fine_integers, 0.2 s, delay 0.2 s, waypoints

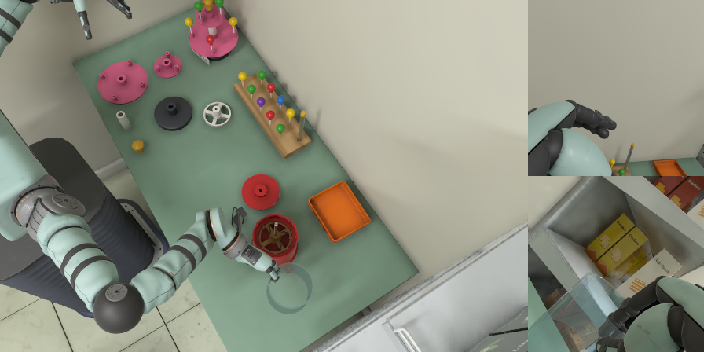R 362 -627 185, 9 -42 -90, 20 -88 43, 0, tips 13 32 104, 18 44 105, 4 45 106. L 405 -27 523, -6 -85 -53, -100 8 -2, 81, tips 13 10 103, 18 -89 104, 3 -89 105. Camera 201 -787 1335, 25 30 -92, 75 -66 0
36206,-62696,18524,26809,3025,569,1,1267,3165,10383,1782,4380,10518,356,4472,10552,40472,-2743,52317,15226,-16705,8683,8060,1269,1025,10334,1784,-8896,10429,339,-8945,10526

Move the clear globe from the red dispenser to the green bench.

35669,-63678,13620,26822,3389,661,40,1404,4396,9856,1688,3530,10158,398,3870,10251,40443,-2709,52325,15215,-16701,8699,8060,1268,1025,10334,1784,-8896,10429,339,-8945,10527
